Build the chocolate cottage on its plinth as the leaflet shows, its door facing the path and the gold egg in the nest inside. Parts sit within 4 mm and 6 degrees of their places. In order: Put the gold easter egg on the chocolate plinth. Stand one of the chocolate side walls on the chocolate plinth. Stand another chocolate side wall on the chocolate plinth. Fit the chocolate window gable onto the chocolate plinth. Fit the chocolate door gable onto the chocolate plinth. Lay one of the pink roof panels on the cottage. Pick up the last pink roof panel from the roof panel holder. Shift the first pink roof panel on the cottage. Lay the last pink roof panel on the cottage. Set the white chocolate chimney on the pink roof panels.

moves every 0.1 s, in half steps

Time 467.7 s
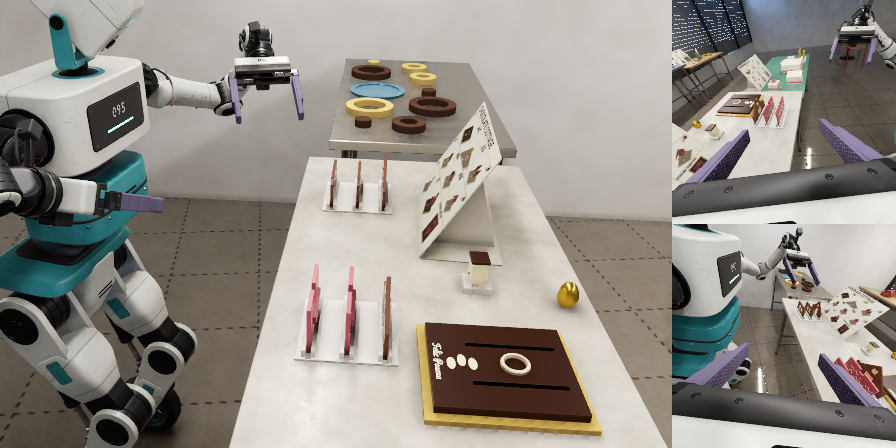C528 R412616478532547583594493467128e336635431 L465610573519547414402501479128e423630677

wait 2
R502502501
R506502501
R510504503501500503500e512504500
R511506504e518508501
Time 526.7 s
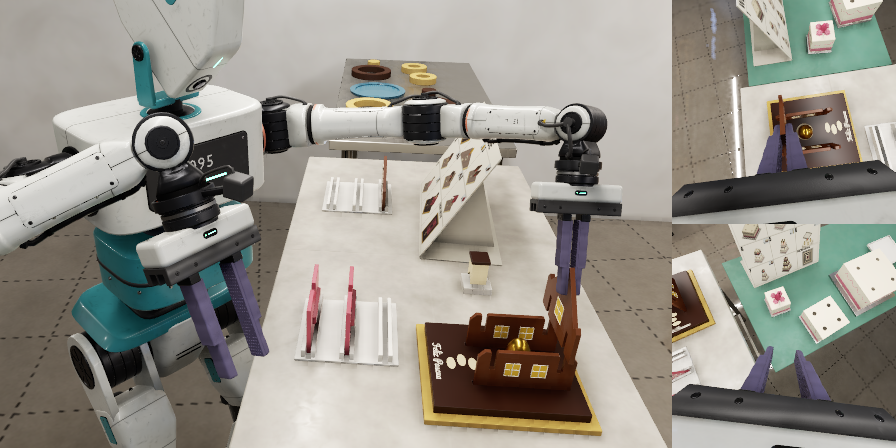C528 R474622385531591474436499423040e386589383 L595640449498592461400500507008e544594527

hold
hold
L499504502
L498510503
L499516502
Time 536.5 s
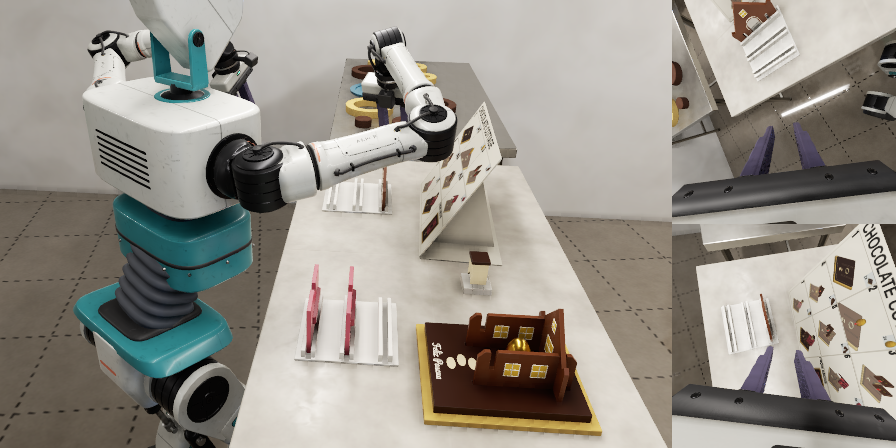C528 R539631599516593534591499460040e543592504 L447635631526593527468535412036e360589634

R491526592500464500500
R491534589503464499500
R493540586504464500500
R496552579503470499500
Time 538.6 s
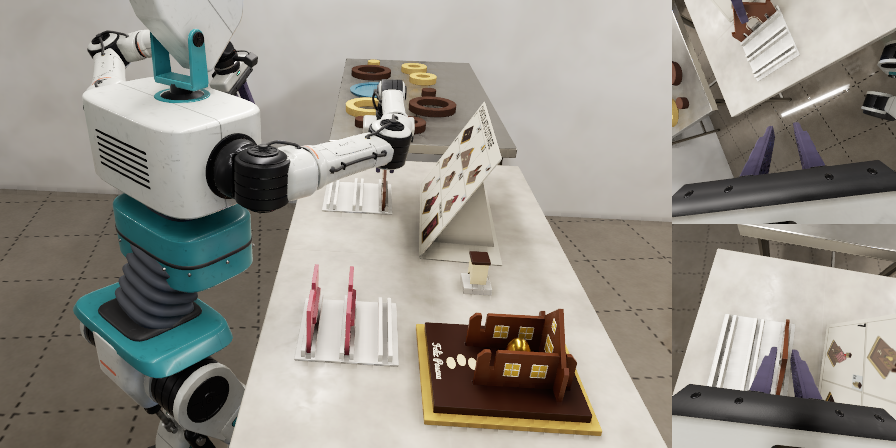C528 R537665633503592540600500493026e527608532 L447635631526593527468535412036e360589634

hold
R500500500500500500476
hold
hold
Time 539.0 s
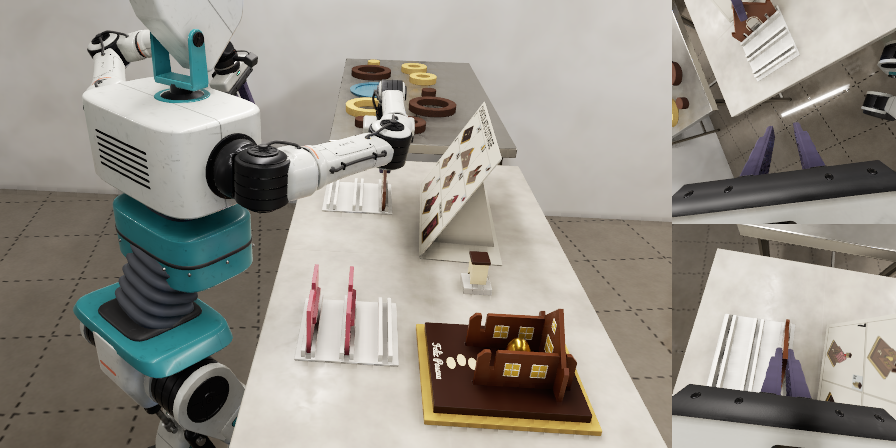C528 R537665633503592540600500493007e527608532 L447635631526593527468535412036e360589634

hold
R500496500
R500476500
R500456500
R498452499
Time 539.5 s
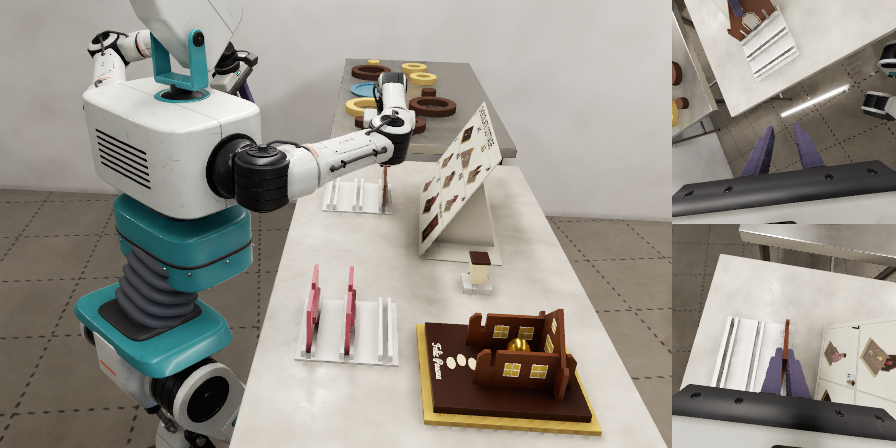C528 R537661633503592540600500493007e527606532 L447635631526593527468535412036e360589634

R498460499
R500476500
hold
hold
hold
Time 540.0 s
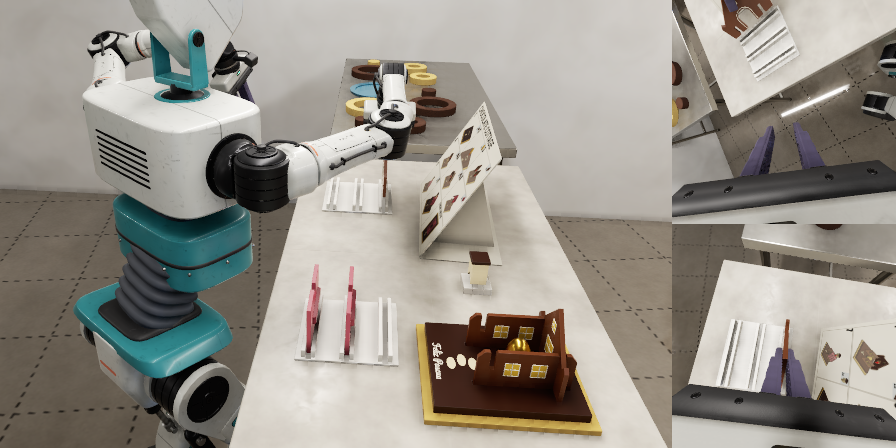C528 R537655633503592540600500493007e527603532 L447635631526593527468535412036e360589634

R504486481500496500500
R508470461500492500500
R513458445498482499500
R512454438497472501500
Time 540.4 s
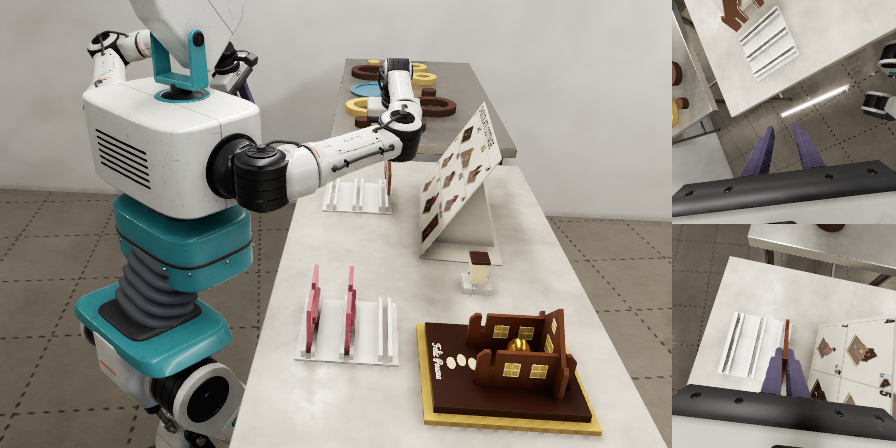C528 R539650626501592540600499500007e532602525 L447635631526593527468535412036e360589634

R511454440497468501500
R510460446496466500500
R508462449497464501500
R507462451499464502500
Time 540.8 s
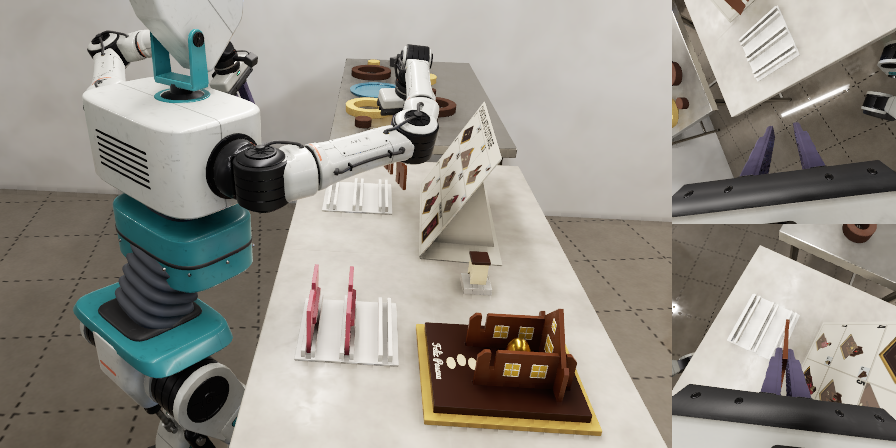C528 R541641614491592537597499525007e538599517 L447635631526593527468535412036e360590634

R508462449500466500500
R509460448500466500500
R510456441499468502500
R512454438501472503500
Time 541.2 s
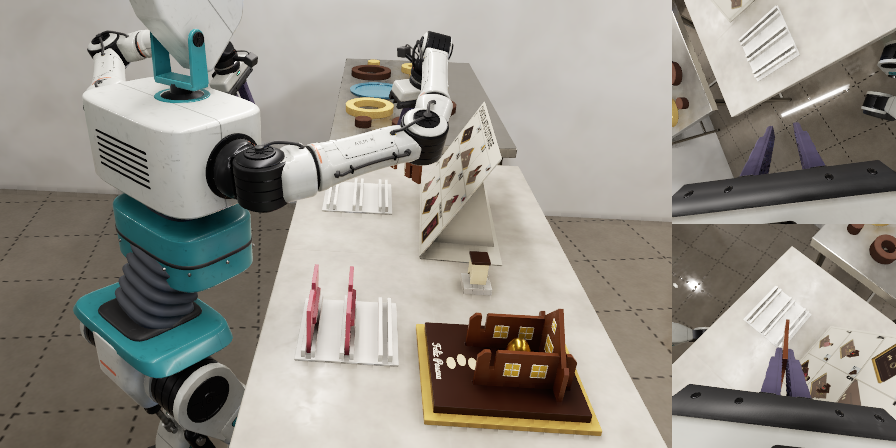C528 R543632602481592534587500549007e541596510 L447635631526593527468535412036e360590634

R511462449502482501500
R508474466
R503486483
hold
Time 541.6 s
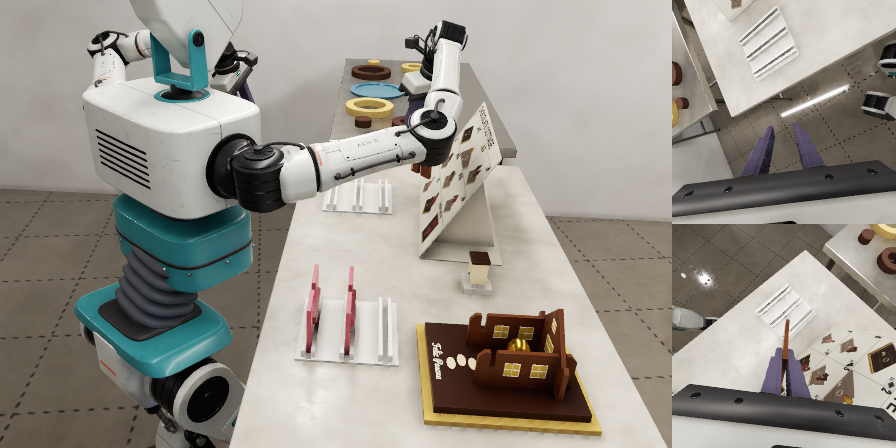C528 R545626594478592533583500555007e543594505 L447635631526593527468535412036e360589634

hold
hold
B500500498
B500500491
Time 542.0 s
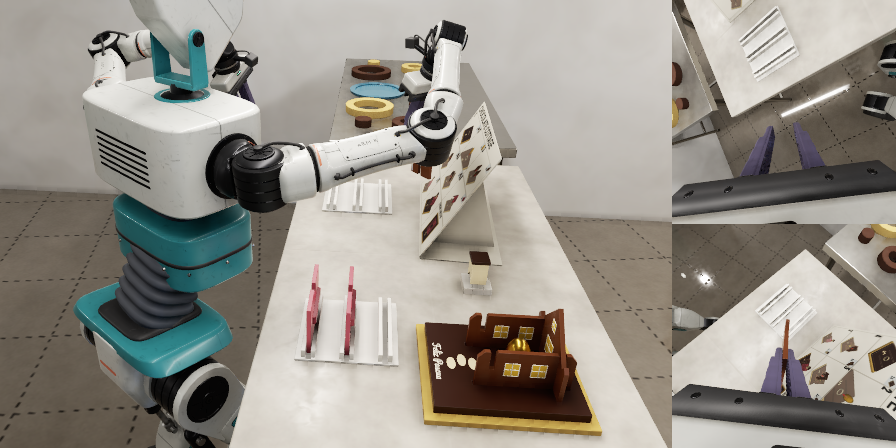C528 R545626593479592533584500555007e543594505 L448635631526593527467535412036e360589634

B500500480
B500500469
R502500497 L503500499 B500500460
B500500452
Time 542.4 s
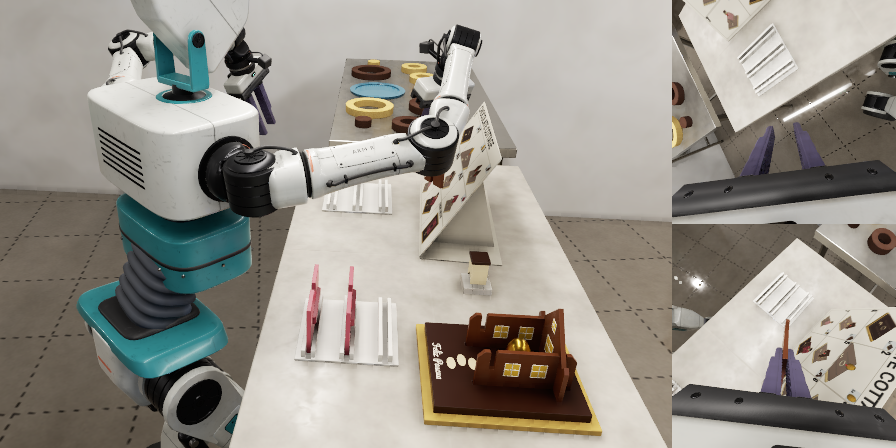C528 R553626580482592535589500546007e542594494 L460635627529593524458535416036e371589638

B500500444
R501498498 L501500498 B500500436
B500500430
B500500426
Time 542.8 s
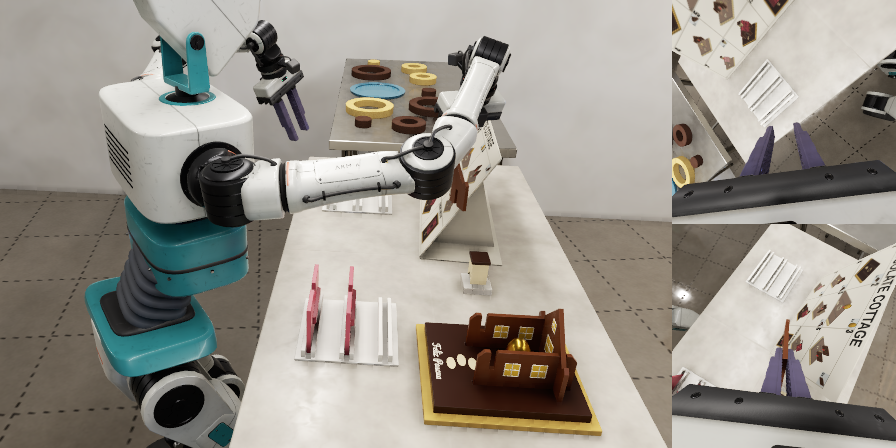C528 R565626551489592538596500528007e536594471 L483635616533593518442535426036e397589645

B500500423
B500500421
B500500421
B500500422
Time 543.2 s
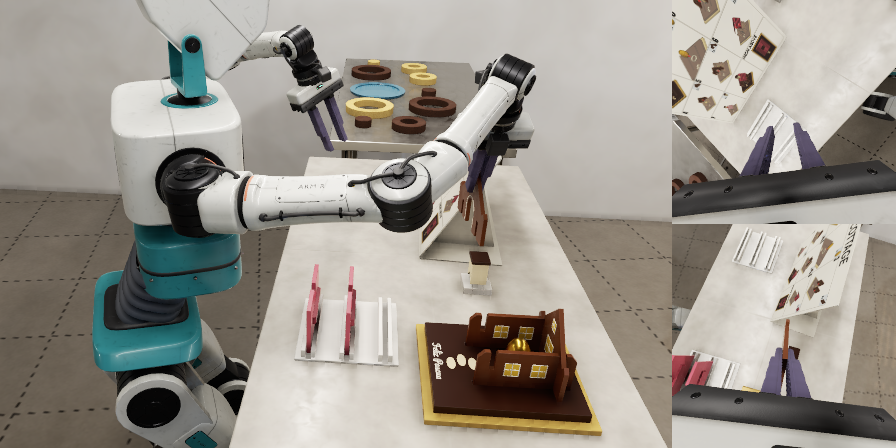C528 R570626515499592539600500504007e524594444 L506635597536593510426535442036e429589646

B500500424
B500500428
B500500433
B500500440
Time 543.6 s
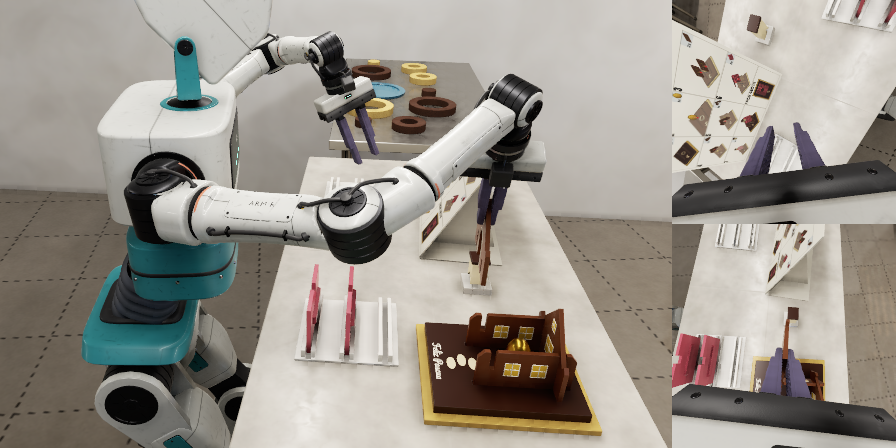C528 R567626482507592539598500482007e506594422 L522635577537593502416535459036e459589640

B500500447
B500500455
R501500503 B500500464
L499500502 B500500474
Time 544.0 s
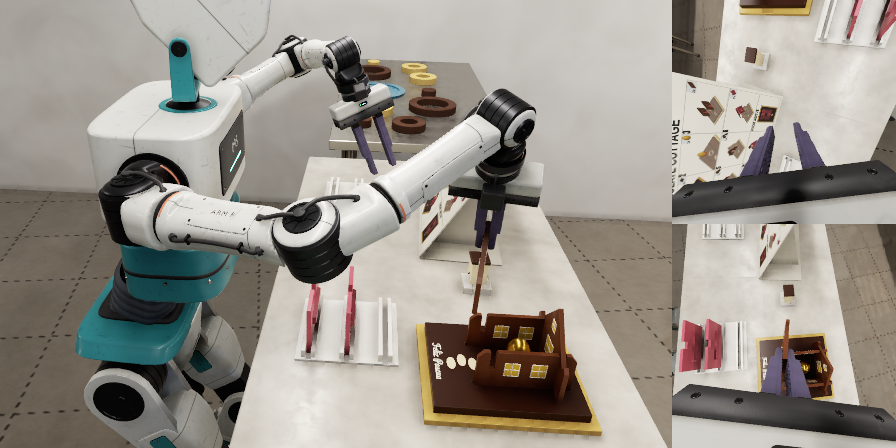C528 R563626464512592538595500470007e493594410 L530635563537593497411535470036e476589633

B500500484
R501498503 L498500503
hold
hold
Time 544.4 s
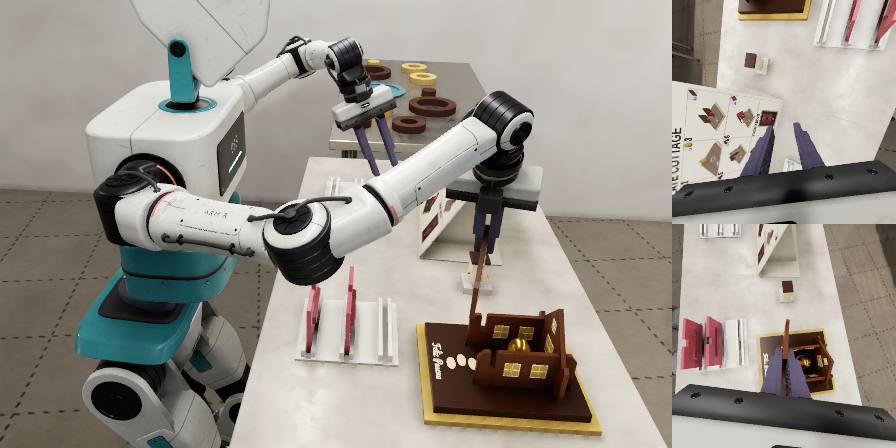C528 R562626462513592537595500468007e490594409 L530635561537593496411535472036e479590632

hold
hold
R509508489500494500500
R516518479500486500500
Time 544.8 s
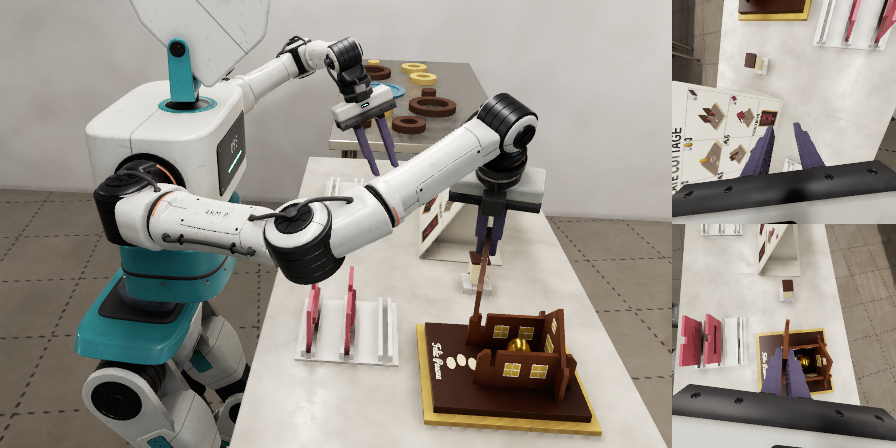C528 R563627460511592538596500472007e491594409 L530635561537593496411535472036e479590632

R521522475500480500500
R521522475498474499500
R516532479498476499500
R512542486500480500500
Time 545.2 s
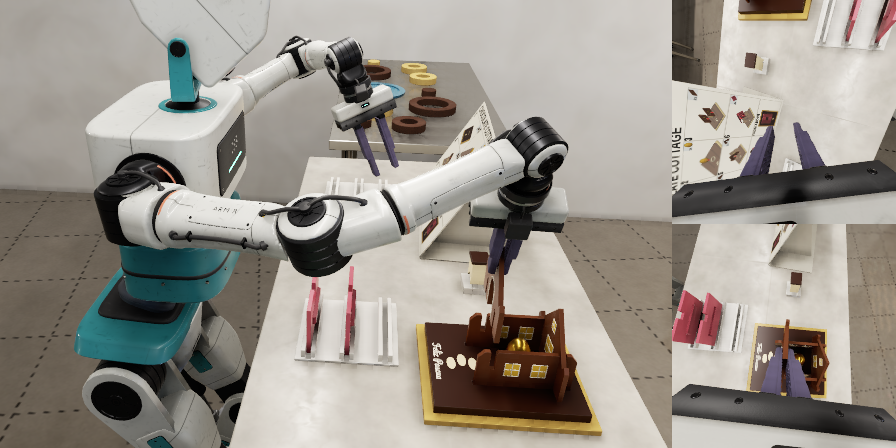C528 R567633455504592539599500489007e494595415 L530635561537593496411535472036e479590632

R507544492
R502534497
R500518500
hold
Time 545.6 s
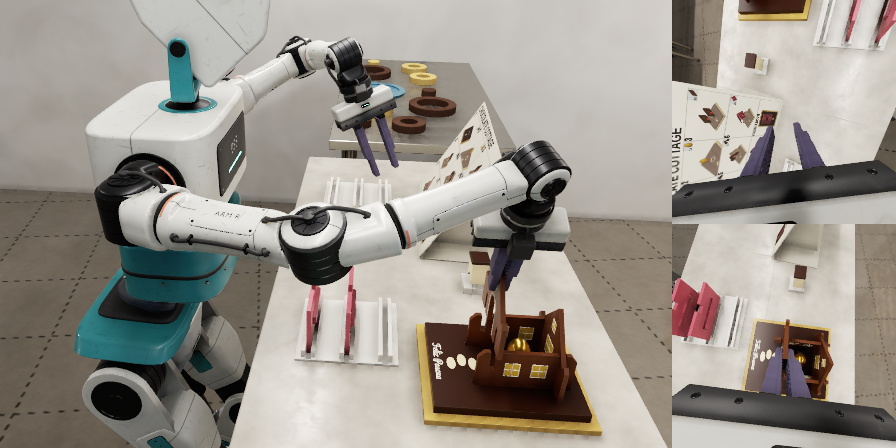C528 R568640454503592539600500492007e494598415 L530635561537593496411535472036e479590632

R500500500
hold
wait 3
R497504501500498500500
R496510502500496500500
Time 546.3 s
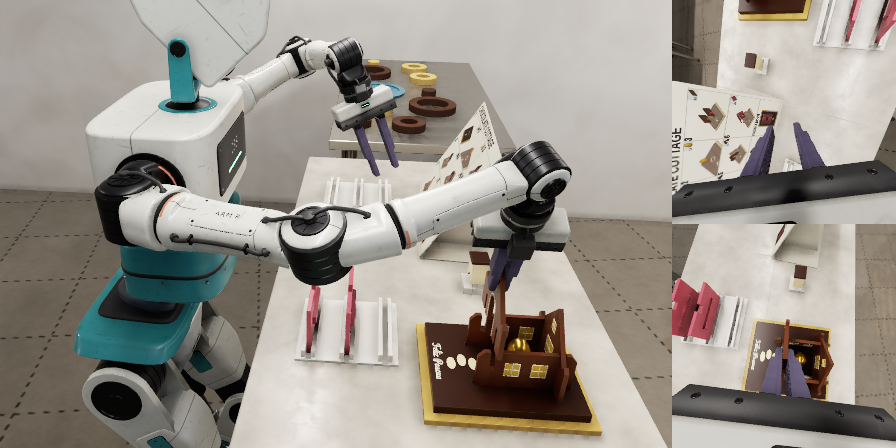C528 R568640454503592539600500492007e494599415 L530635561537593496411535472036e479590632

R497516501
R499520502
R500526500
R500530500
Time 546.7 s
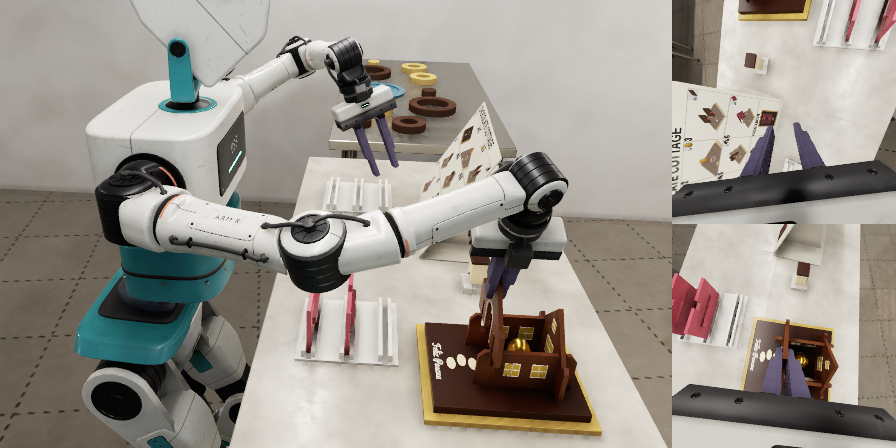C528 R567644455503592539600500493007e494601414 L530635561537593496411535472036e479590632

R500530500
R500528500
R501528498
R501528498
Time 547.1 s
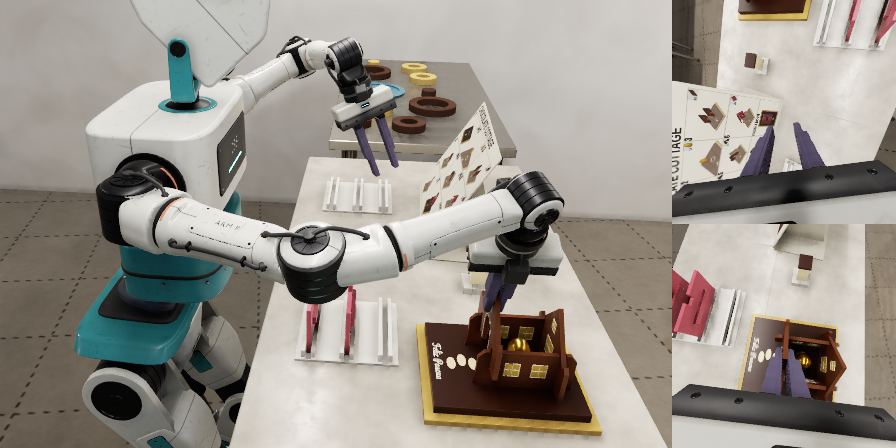C528 R567651455502592539600500493007e494605413 L530635561537593496411535472036e479590632

R500530500
R500530500
R500528500
R500524500
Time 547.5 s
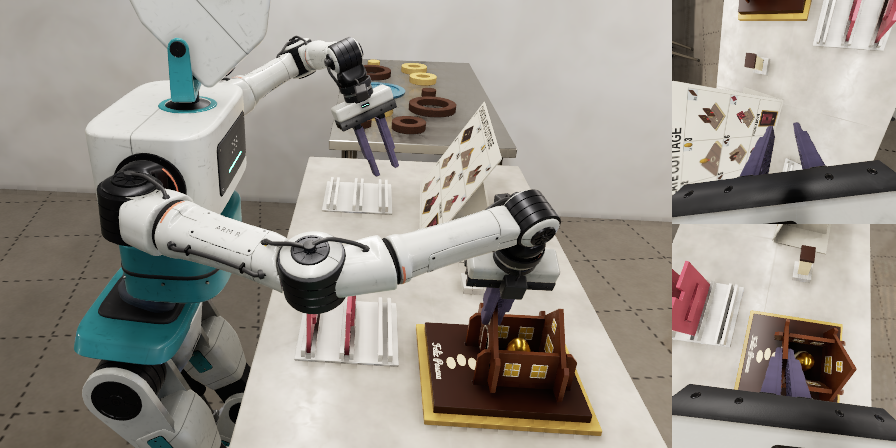C528 R567658455502592539600500493007e493608412 L530635561537593496411535472036e479590632

R500514500
hold
hold
R500500500500500500515
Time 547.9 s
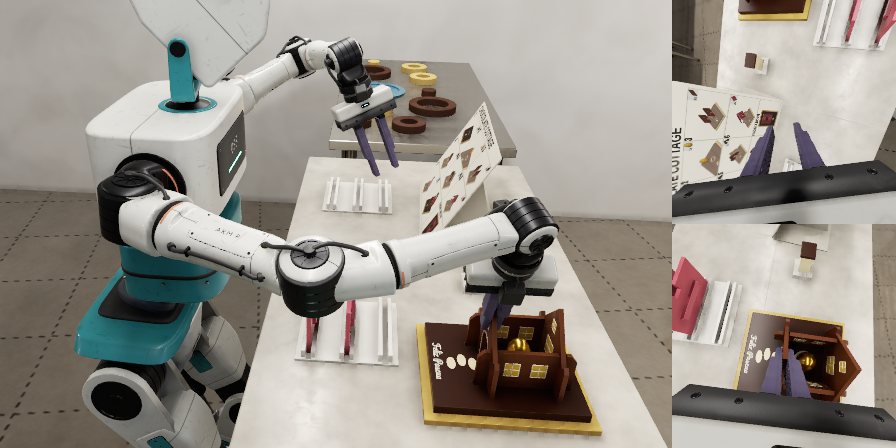C528 R567660455503592539600500493007e493609412 L530635561537593496411535472036e479590632

hold
hold
hold
R499488495
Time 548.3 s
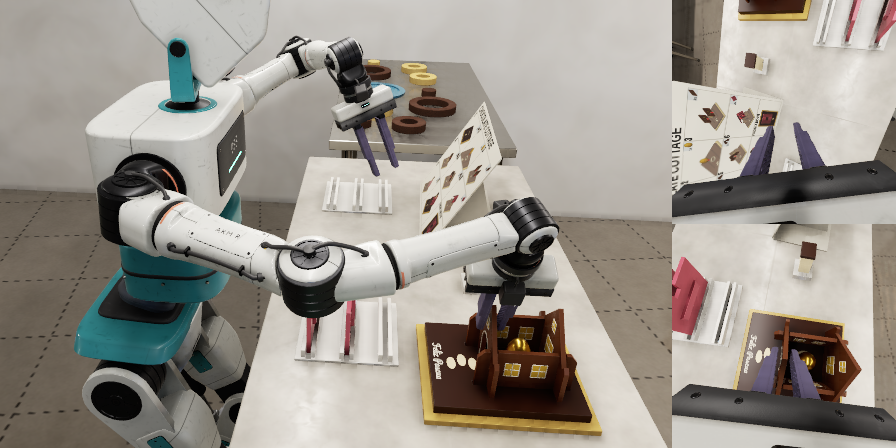C528 R567659455503592539600500493022e493609412 L530635561537593496411535472036e479590632

R499466486
R498442476500500500513
R496424468
R481426468501500498500
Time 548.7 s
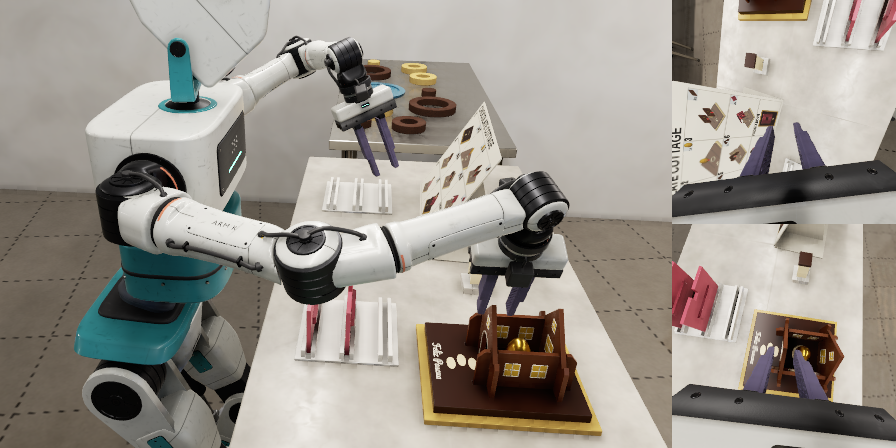C528 R567648450503592539600500493035e493603411 L530635561537593496411535472036e479590632

R456442472505500499500
R429466480509500501500
R407486486513500501500
R393504494516500500500
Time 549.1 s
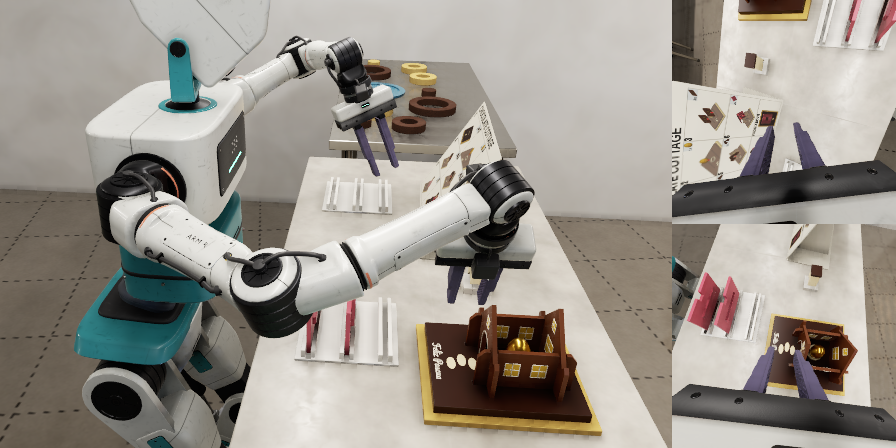C528 R553640445504589545600499493035e482604396 L530635561537593496411535472036e479590632

R389516501516500500500
R389526508517498503500
R394532513517498503500
R396538517518500501500
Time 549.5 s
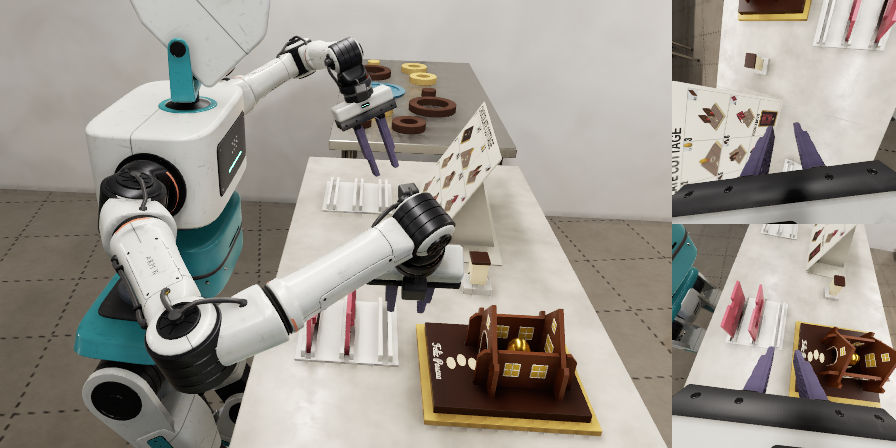C528 R527645446505583556600499492035e461611381 L530635561537593496411535472036e479590632

R399544520516500500500
R410552529513498501500
R427562539512498502500
R449560540510500503500
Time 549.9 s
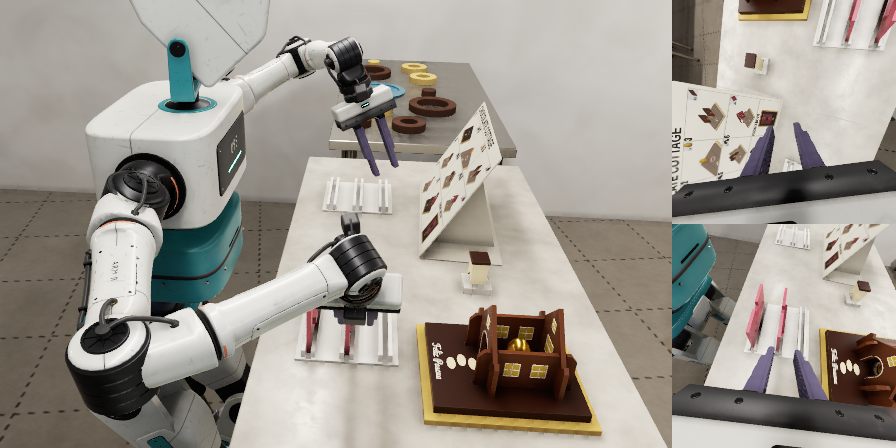C528 R509657453505577563600500492035e441613374 L530635561537593496411535472036e479590632

R476546534
R493528524
R501514510
hold
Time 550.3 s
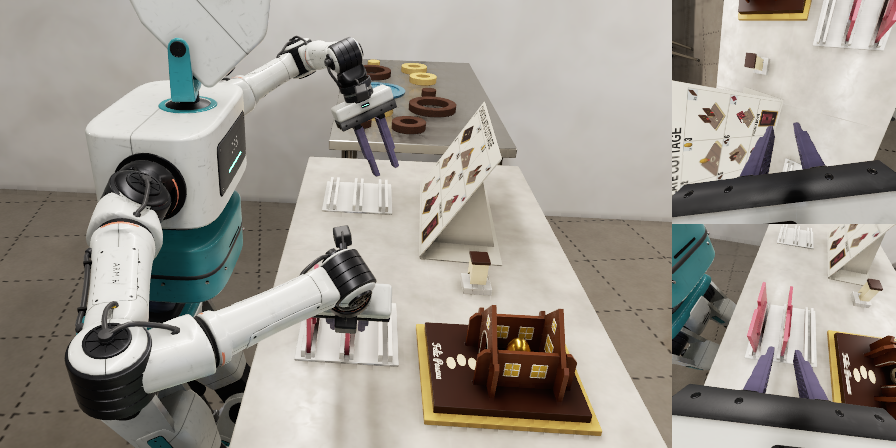C528 R507662457505577564600500492035e440614374 L530635561537593496411535472036e479590632

R500500500
hold
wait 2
R500514512501498498500
R502526524e512504502
